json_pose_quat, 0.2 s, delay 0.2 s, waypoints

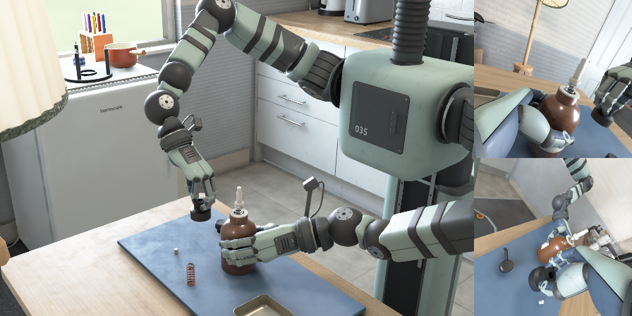R 488 -135 905, 0 1 -100, -7 100 1, 20, tips 13 23 104, 20 55 105, 6 56 105, -8 35 47. L 478 -21 873, 17 -92 -35, -98 -19 0, 60, tips 13 -5 105, 18 -78 105, 3 -78 105, -11 -77 102. Base. Camera 1004 659 1417, -56 -73 -40, -79 61 0
{"right": {"position": [0.488, -0.135, 0.905], "rotation": [0.000, 0.037, -0.999, -0.007], "gripper": 0.020, "thumb": [0.013, 0.023, 0.104], "index": [0.020, 0.055, 0.105], "middle": [0.006, 0.056, 0.105], "ring": [-0.008, 0.035, 0.047]}, "left": {"position": [0.478, -0.021, 0.873], "rotation": [0.364, 0.632, -0.524, 0.440], "gripper": 0.060, "thumb": [0.013, -0.005, 0.105], "index": [0.018, -0.078, 0.105], "middle": [0.003, -0.078, 0.105], "ring": [-0.011, -0.077, 0.102]}, "base": [0.000, 0.000, 0.000]}

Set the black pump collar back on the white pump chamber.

{"right": {"position": [0.488, -0.126, 1.004], "rotation": [0.000, 0.113, -0.994, -0.008], "gripper": 0.006, "thumb": [0.014, 0.035, 0.101], "index": [0.019, 0.049, 0.103], "middle": [0.005, 0.050, 0.103]}, "left": {"position": [0.478, -0.020, 0.873], "rotation": [0.362, 0.632, -0.526, 0.440], "gripper": 0.045, "thumb": [0.015, -0.037, 0.099], "index": [0.016, -0.062, 0.105], "middle": [0.004, -0.067, 0.104], "ring": [-0.011, -0.072, 0.102]}}
